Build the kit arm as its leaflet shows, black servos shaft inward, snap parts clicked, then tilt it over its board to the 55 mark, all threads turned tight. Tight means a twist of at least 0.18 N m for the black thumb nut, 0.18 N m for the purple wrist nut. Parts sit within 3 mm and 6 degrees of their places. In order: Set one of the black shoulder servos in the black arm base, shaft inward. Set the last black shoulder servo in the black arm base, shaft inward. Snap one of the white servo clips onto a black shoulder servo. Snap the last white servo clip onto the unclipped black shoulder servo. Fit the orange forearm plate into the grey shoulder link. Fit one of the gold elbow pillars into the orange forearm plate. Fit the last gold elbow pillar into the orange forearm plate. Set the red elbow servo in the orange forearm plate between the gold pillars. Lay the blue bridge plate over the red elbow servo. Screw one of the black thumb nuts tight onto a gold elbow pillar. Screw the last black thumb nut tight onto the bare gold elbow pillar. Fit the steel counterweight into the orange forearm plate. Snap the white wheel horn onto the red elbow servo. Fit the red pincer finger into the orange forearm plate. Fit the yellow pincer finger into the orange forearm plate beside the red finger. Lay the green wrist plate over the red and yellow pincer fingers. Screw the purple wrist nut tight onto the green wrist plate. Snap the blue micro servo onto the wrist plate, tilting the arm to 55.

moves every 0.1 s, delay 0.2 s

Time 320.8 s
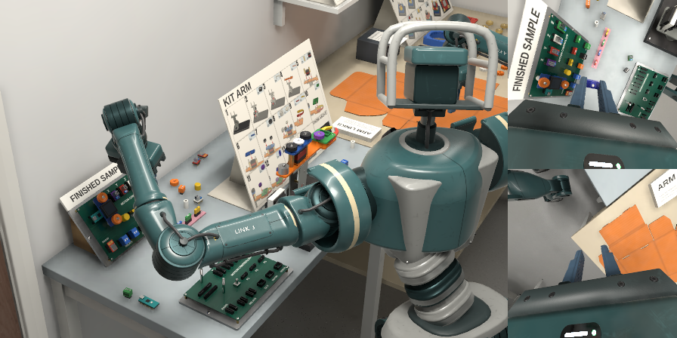C533 R626745695500600500447500585032e692714671 L449740604514594531590501457022e466726528

L550482536500503499500e494475522
L550483536500503499500
L551484535
L553485533501502499500
L554487531501503499500
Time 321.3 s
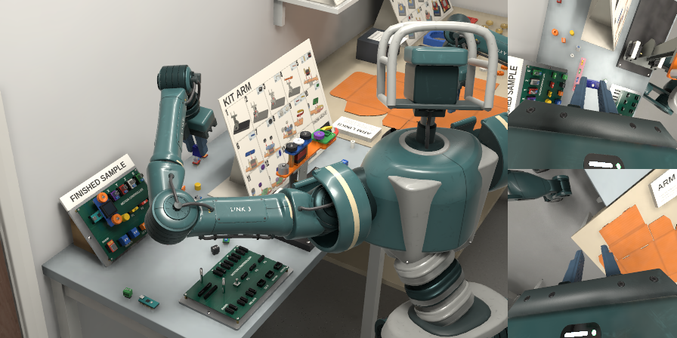C533 R626745696500600500447500585032e692714671 L475730623515594529588500453022e463713541

L555491528500503499500e503471533
L558493526500503499500e507469534
L559495523500503499500e509471535
L559496522500503500500e512472538
L560497521500503500500e516472539
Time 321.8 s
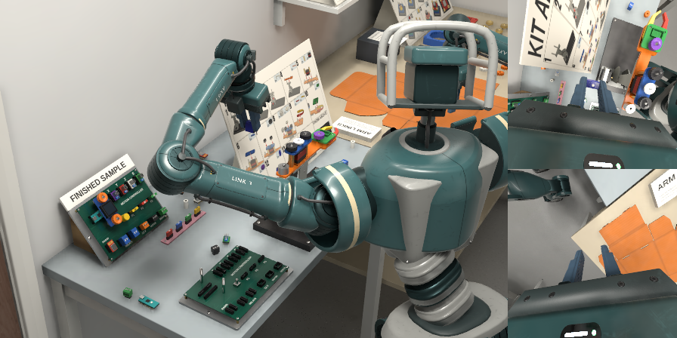C533 R626745695500600500447500585032e692714671 L505725638517594529586500449022e465697559

L560498520500503499500e520473539
L556500516500502499500
L549503511
L539505507500501499500
L528505505
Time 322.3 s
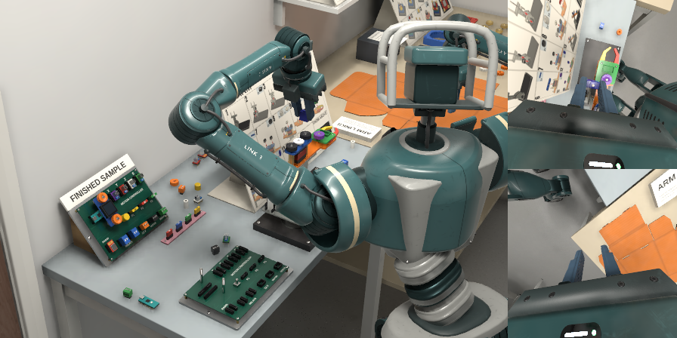C533 R626745696500600500447500585032e692714671 L535725648517595527584500445022e475684579

L515505503
L504505501
L500504500
L499502500
hold
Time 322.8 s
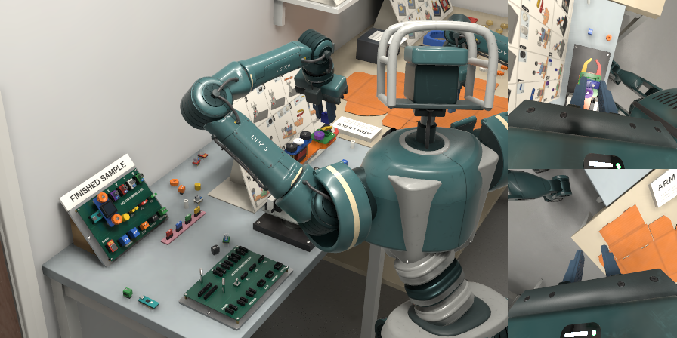C533 R626745696500600500447500585032e692714671 L543727649518594527583500445022e478682584

hold
hold
L500500500
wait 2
L499507500
L499514500500499500500
L499513500
L499509500e500499498
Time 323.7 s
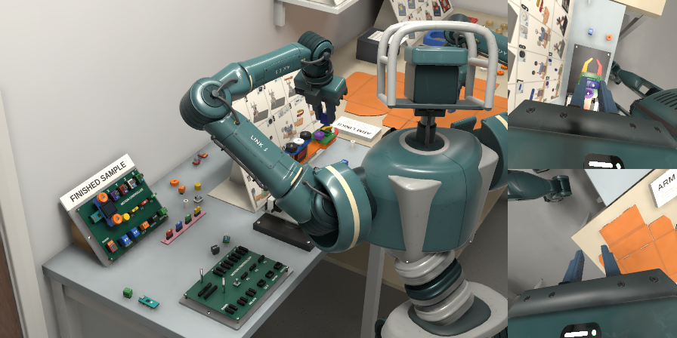C533 R626745696500600500447500585032e692714670 L542729649518594527583500445022e477683584

L499507500e500499498
L500506500501500500500
hold
hold
hold
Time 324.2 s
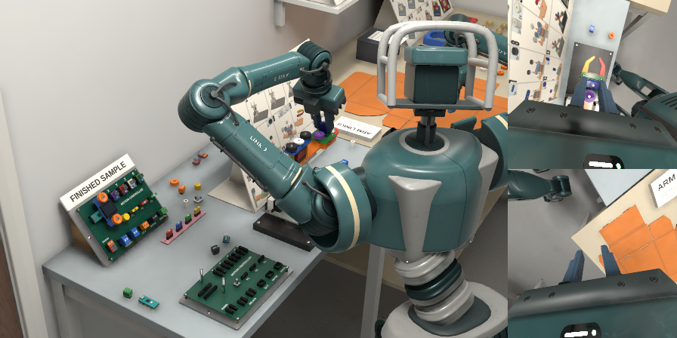C533 R626745696500600500447500585032e692714670 L542734649518594528584500446022e477683583

L500503499
L499505499
L499506499
L498508498
L498510497
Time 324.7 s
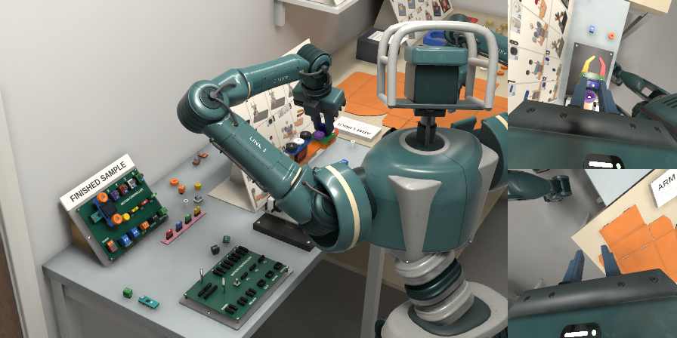C533 R626745695500600500447500585032e692714671 L542735649519594529584500446022e476684583

L497512496
hold
hold
hold
L497507496
L498503497
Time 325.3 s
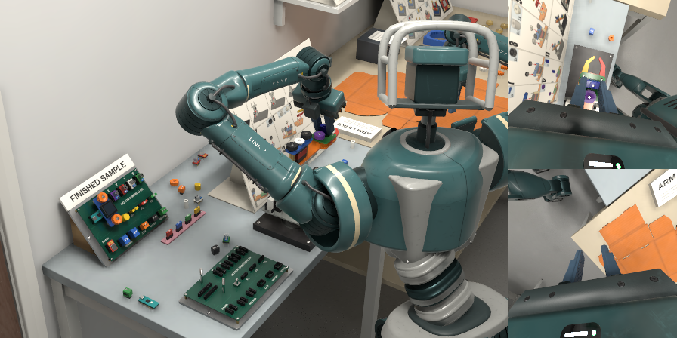C533 R626745696500600500447500585032e692714671 L542735650520593531584501446022e476684582

L498500498
L499497498
L499497499
L500498500
hold
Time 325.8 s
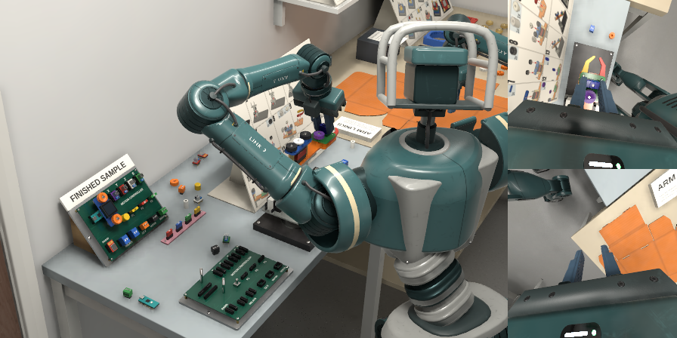C533 R626745695500600500447500585032e692714671 L542735649518594528584500446022e476684583

hold
L502502503497500502500
L504507507495500504500
L507512510492500505500
L508515512491500506500
L508517512490500507500
L508517511490500507500
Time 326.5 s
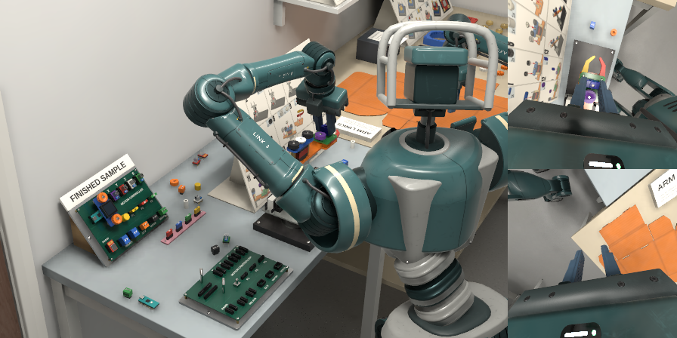C533 R626744695500600500447500585032e692714671 L544738652513597520584500446022e482682593

L507516510491500506500
L505514507493500505500
L503508504496500503500
hold
hold
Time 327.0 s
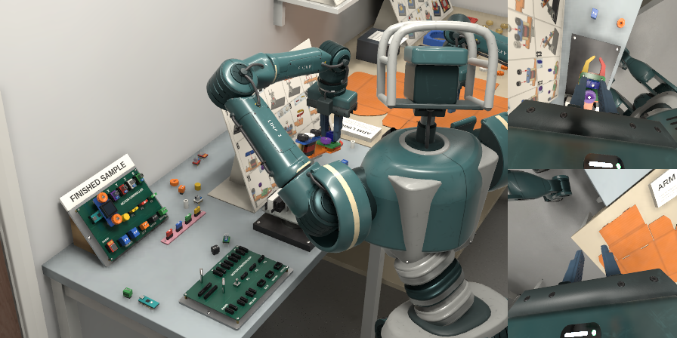C533 R626745696500600500447500585032e692714671 L547745657502600504584501446022e492682605

hold
L502506502497500502500
L504512505494500504500
L505517507492500506500
L505519507491500506500
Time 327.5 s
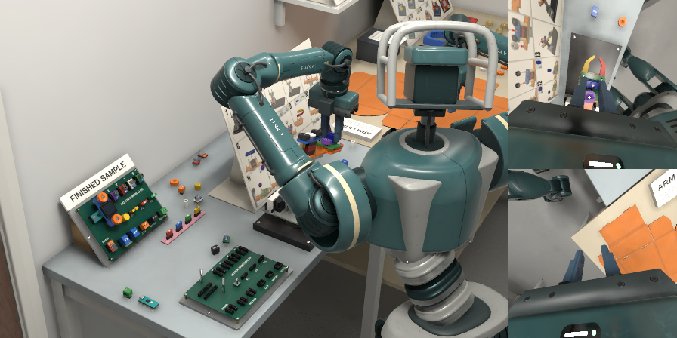C533 R626745695500600500447500585032e692714671 L548747658500600500584500446022e494683609

L505519506491500506500
L504519505491500506500
L504518505492500506500
L503515503493500505500
L502509501496500503500
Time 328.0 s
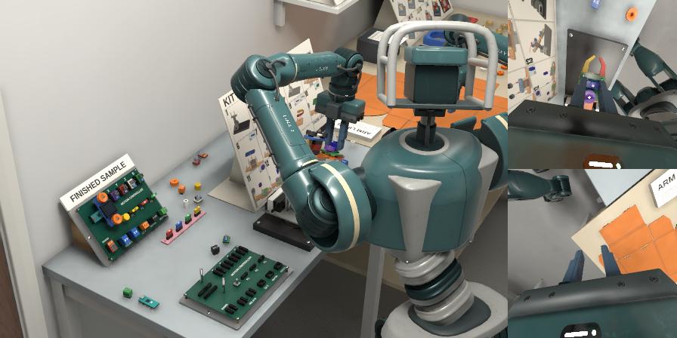C533 R626745696500600500447500585032e692714671 L550755661490598485584500445022e503687618

L501504500e505499502
hold
hold
hold
hold
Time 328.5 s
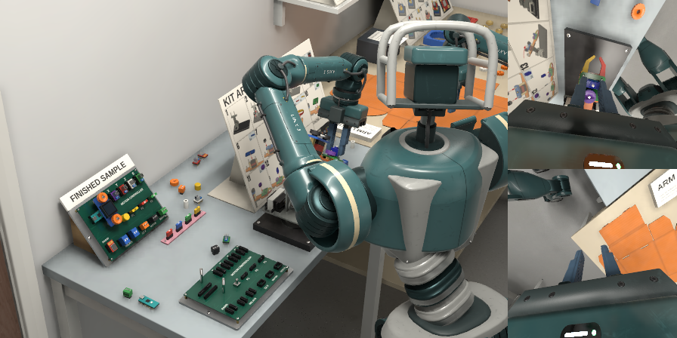C533 R626745696500600500447500585032e692714671 L550759663485596478584501445022e508689623

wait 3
L500499499501500499500
L500498499502500499500
hold
L500498499
hold
hold
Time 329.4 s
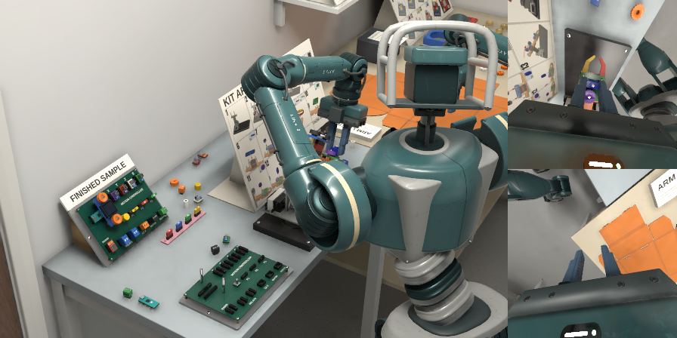C533 R626745696500600500447500585032e692714670 L550759662486597479584501445022e507688622

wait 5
L500499499500500499510
L500499499500500499509
L500499500501500500500
hold
L500500500
hold
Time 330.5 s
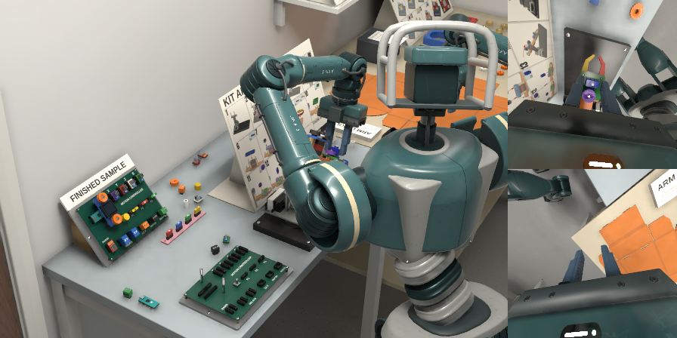C533 R626745695500600500447500585032e692714670 L550758662486597480584501445031e507688622

hold
L501490502
L502479504
L503468504
L503460504
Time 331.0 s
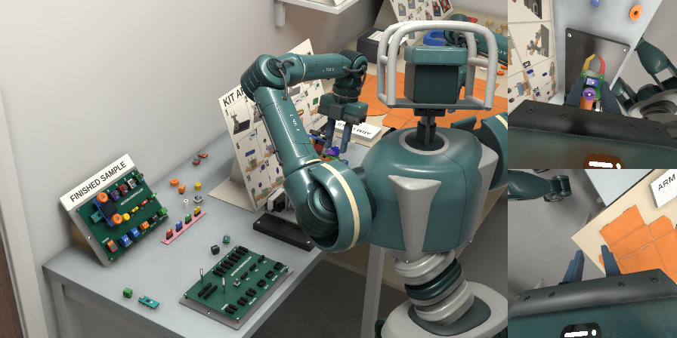C533 R626745696500600500447500585032e692714671 L551754663486597480584501445031e508687621

L503453504
L503451503
L502459502
L501470501e511490495
L500485501
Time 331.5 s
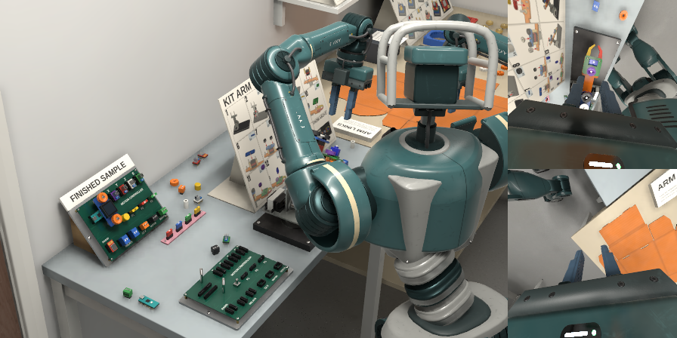C533 R626745695500600500447500585032e692714670 L552730665486597480584501446031e513680618

hold
hold
hold
hold
hold
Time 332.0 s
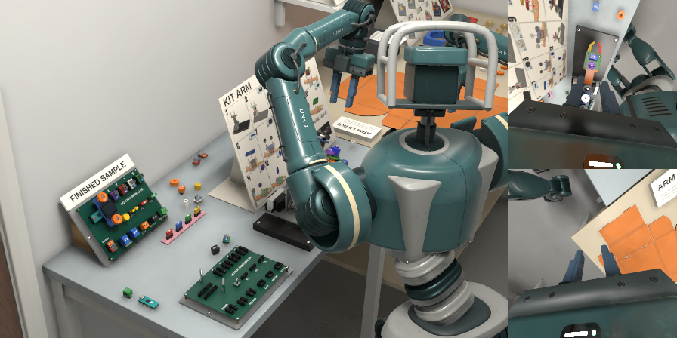C533 R626745696500600500447500585032e692714671 L552726665486597480584501445031e515679617

hold
hold
hold
hold
hold
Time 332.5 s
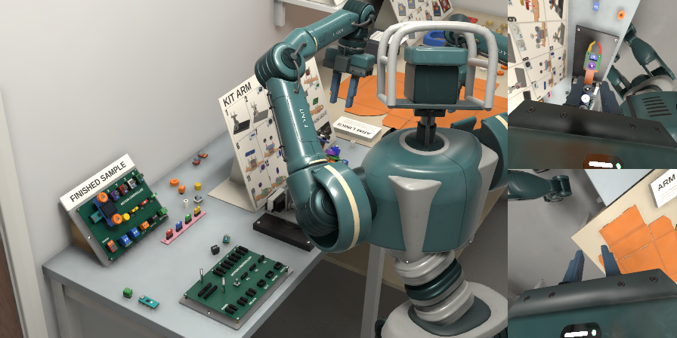C533 R626745696500600500447500585032e692714671 L552726665486597480584501445031e515679617

done
